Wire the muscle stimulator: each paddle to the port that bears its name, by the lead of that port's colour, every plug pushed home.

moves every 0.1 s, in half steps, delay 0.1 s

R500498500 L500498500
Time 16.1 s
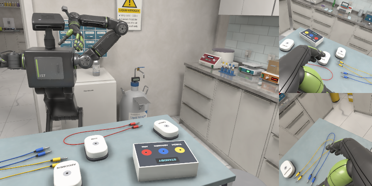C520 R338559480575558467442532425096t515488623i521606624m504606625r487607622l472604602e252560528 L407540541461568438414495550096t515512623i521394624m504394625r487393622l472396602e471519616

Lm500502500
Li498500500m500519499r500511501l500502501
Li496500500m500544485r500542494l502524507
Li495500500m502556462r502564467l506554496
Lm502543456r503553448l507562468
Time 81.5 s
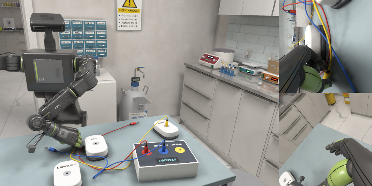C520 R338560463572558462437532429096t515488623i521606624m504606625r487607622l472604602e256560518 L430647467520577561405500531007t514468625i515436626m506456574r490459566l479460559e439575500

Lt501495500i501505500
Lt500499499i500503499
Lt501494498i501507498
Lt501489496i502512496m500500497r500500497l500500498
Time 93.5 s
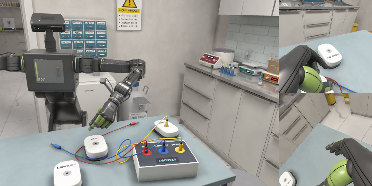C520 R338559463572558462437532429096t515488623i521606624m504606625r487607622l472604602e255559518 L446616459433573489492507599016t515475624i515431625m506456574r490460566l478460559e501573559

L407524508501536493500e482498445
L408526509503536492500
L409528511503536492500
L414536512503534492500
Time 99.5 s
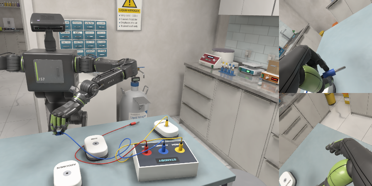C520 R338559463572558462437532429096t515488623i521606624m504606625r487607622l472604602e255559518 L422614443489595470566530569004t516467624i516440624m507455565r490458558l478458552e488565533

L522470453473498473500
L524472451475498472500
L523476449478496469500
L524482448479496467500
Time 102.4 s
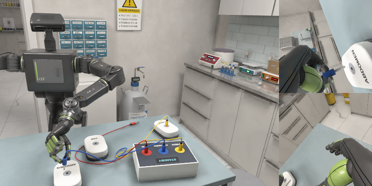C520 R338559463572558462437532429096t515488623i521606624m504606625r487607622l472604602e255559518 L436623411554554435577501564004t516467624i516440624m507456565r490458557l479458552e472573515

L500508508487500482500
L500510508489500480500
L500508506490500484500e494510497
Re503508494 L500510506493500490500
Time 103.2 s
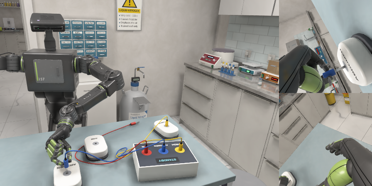C520 R338560463572558462437532429096t515488623i521606624m504606625r487607622l472604602e256560518 L436627412561537431576494564004t516467624i516440624m507456565r490458557l479458552e472579515

L500504503
hold
hold
hold
L501498501t499491497i501509497m500500501r500500501l500501501
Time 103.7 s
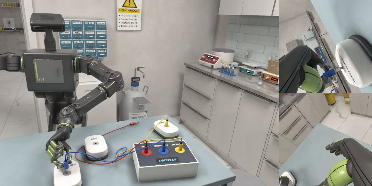C520 R338559463572558462437532429096t515488623i521606624m504606625r487607622l472604602e256560518 L436628412562537430576494564004t516467624i516440624m507456565r490458557l479458552e471580515

L501500501t500484495i502515495
L503504503t501482494i503517494m500500499r500499499l500500499
L504508504t501483494i503517494
L504514504t501483494i503518493m500499498
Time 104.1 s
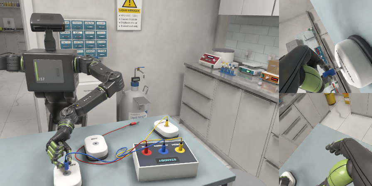C520 R338559463572558462437532429096t515488623i521606624m504606625r487607622l472604602e256560518 L436629412561537430576494564002t516465623i516440625m507456565r490457557l478459552e471581515

L504522507
L504530507t502479492i504522491r499500499
L506530506t503475489i505526488
L506530506t504472486i506530485
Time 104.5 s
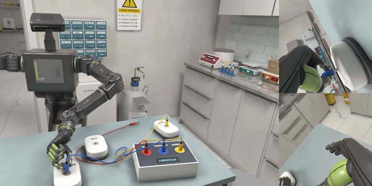C520 R338559463572558462437532429096t515488623i521606624m504606625r487607622l472604602e256560518 L436632413561536430577495564002t513464623i516440625m507455563r490457556l478459551e471583515

L507532504t507468484i507533482e496508499
L508532503t509465481i508537479
L507524501t509464480i508538477
hold
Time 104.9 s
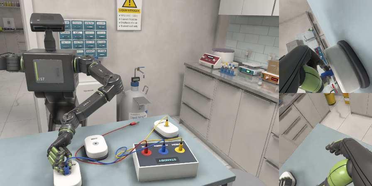C520 R338560463572558462437532429096t515488623i521606624m504606625r487607622l472604602e256560517 L436635413561536430577495564000t512463623i516441624m507455563r490457556l478459551e471585515

L506516503
L506508500
L503500497
L501494499
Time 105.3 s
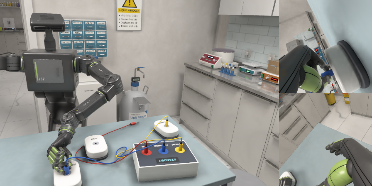C520 R338559463572558462437532429096t515488623i521606624m504606625r487607622l472604602e256560517 L436635413561537430576495564000t513463623i516441624m507455563r490457556l478459551e470584515

L501490499
hold
Lt508464479i508537478
hold
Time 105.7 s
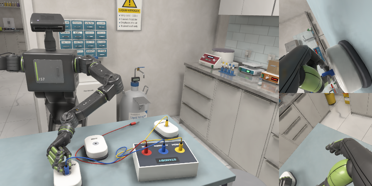C520 R338560463572558462437532429096t515488623i521606624m504606625r487607622l472604602e256560517 L436635413561537430576494564000t515463623i516441624m507455563r490457556l478459551e470584515

hold
L503494500t506472486i506529485
L501496501t502490497i502511497
L500496500t500501500i500499500
L499494501t500503500i500497500
L494488508t500504500i499495500
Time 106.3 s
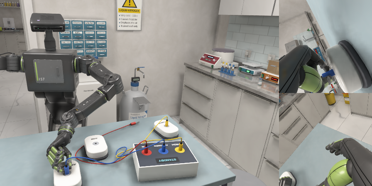C520 R338559463572558462437532429096t515488623i521606624m504606625r487607622l472604602e256560518 L435635413562537430576494564003t514466623i516440625m507455563r490457556l478459551e470584515

L491476520t500509500i499491500m500502503r500501502l500501502
L495462535t500509501i499493501m500501503r500502506l501502505
L504452547501496501500t501506501i500497501m499501507r500501505l500501504
L526452558504486507500m499500506r500501503
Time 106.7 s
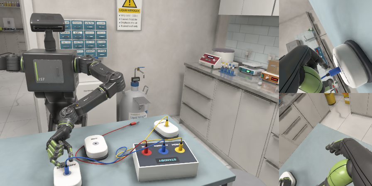C520 R338560463572558462437532429096t515488623i521606624m504606625r487607622l472604602e256560518 L434629418562537431576494564015t515474624i515431625m507456566r490459560l478460554e473581516

L548458565506476511500i500501500m499499505r500500502l500500502e539468534
L562470566507470513500m500499503r500500502
L566478564508468511500m500500502r500500502
L567490566507468510500m500500502r500500502l501500502
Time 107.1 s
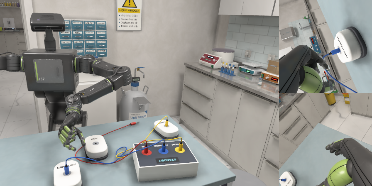C520 R338559463572558462437532429096t515488623i521606624m504606625r487607622l472604602e256560518 L445621432570545444564497577016t515475624i515432626m506456572r490459563l478460557e481575524

L567494566506468511500r500500502
L569500567506466511500m500500502r500500502
L567504568506466509500l500500501e527496538
L563506570504466507500r500501501e527494538
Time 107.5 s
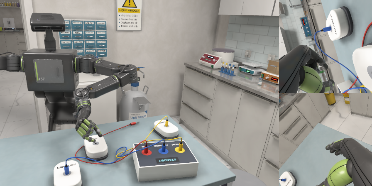C520 R338559463572558462437532429096t515488623i521606624m504606625r487607622l472604602e256560518 L460621447577553464544497590016t515475624i515432626m506456574r490459565l479460559e489575533

L562506571503466506500
L559510574503466506500
L557510575501468507500
L556512577501466507500
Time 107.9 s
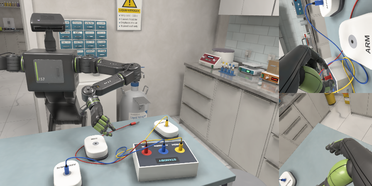C520 R338559463572558462437532429096t515488623i521606624m504606625r487607622l472604602e256560517 L474623463580558485521497598016t515475624i515432626m506456574r490460566l478461559e494575542

L553512577501466507500
L549510578500468506500
L546512584500468506500
L543512587500466506500
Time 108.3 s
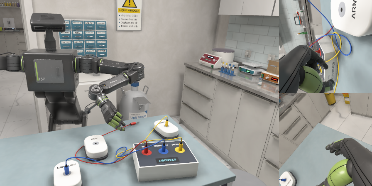C520 R338559463572558462437532429096t515488623i521606624m504606625r487607622l472604602e256560517 L487627483578563507494498600016t515475624i515432626m506456574r490460566l478461559e500576557

L539512588497466506500
L535512589497468506500
L530510591497468506500
L523512595497466506500
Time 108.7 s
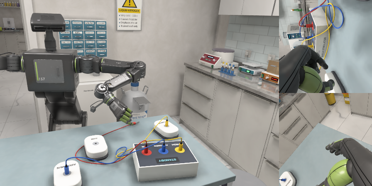C520 R338559463572558462437532429096t515488623i521606624m504606625r487607622l472604602e256560517 L495630503571567524469499595016t515475624i515432626m506456574r490460566l478461559e502576570

L516512593497468506500
L506516583499472504500
L499520574497476503500
L494528554497482503500
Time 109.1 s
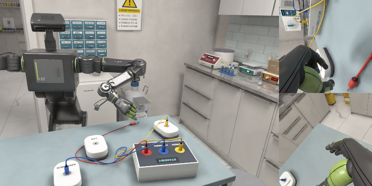C520 R338559463572558462437532429096t515488623i521606624m504606625r487607622l472604602e256560517 L496634522562570536450500587016t515475624i515432626m506456574r490460566l478461559e503576580

L493534535499488501500
L496528518
L499520507500498500500
L497510503
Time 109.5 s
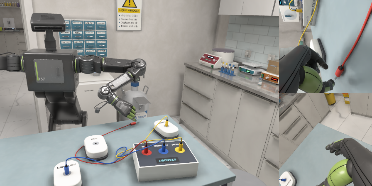C520 R338559463572558462437532429096t515488623i521606624m504606625r487607622l472604602e256560517 L496641527559570539445500584016t515475624i515432626m506456574r490460566l478461559e503576579

hold
hold
hold
L496508499
L492520494500502500500
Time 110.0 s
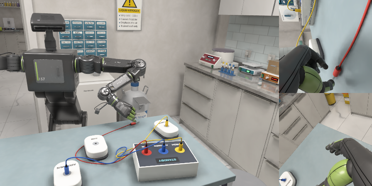C520 R338559463572558462437532429096t515488623i521606624m504606625r487607622l472604602e256560517 L495641527559571539445500584016t515475624i515432626m506456574r490460566l478461559e503577579

L492526494
L494524497
L497518500
L497512503
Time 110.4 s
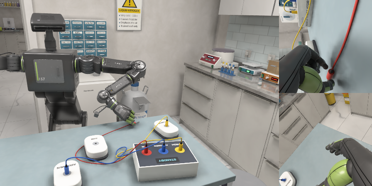C520 R338559463572558462437532429096t515488623i521606624m504606625r487607622l472604602e256560517 L494646526560570539446500584016t515475624i515432626m506456574r490460566l478461559e503578575

hold
L500504503
hold
hold
L500502503t502496500i501505500
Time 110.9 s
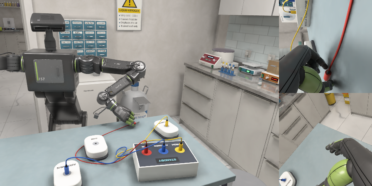C520 R338559463572558462437532429096t515488623i521606624m504606625r487607622l472604602e256560517 L494647525560570538446500584016t514475624i515432625m506456574r490460566l478461559e503579574

L500500503t501496500
Lt501495500i501506500
Lt501496500i501507499
Lt501496500i501507499
Lt501496500i501507499
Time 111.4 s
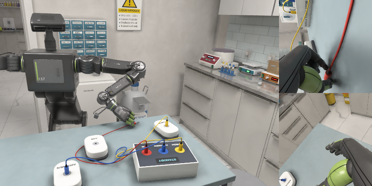C520 R338559463572558462437532429096t515488623i521606624m504606625r487607622l472604602e256560517 L494647525560570538446500584010t514470624i515435626m506456574r490460566l478461559e503579574

Lt501496500i501506500
Lt501496500
Lt501498500i501506500
L499498504t501496499i501506498m500500499
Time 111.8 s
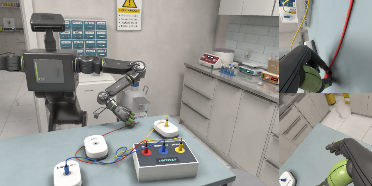C520 R338559463572558462437532429096t515488623i521606624m504606625r487607622l472604602e256560517 L494647525560570538446501584005t515467625i515439626m506456574r490460566l478461559e503579574

L500488503t501491497i502511496m500500497r500500498l501500498
L501474501500498503500t502486495i503515494r500500497
L499460499501494510500t501489497i502509497m500500497l501499497
L496452493503490517500t500494498i500505498m500500497r500500497
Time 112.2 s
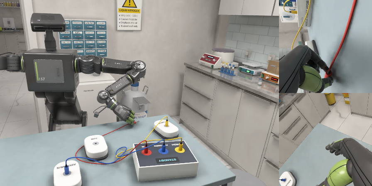C520 R338559463572558462437532429096t515488623i521606624m504606625r487607622l472604602e256560517 L494645525559571539445500584003t515467624i516441625m506456572r490460564l479461558e503578576

L494450489503484523500i500505498m500500497r500500497l500500498
L494450486503480525500m500500497l500500498
L492450480501478527500m500500497r500500497l500500498
L489450474497476528500
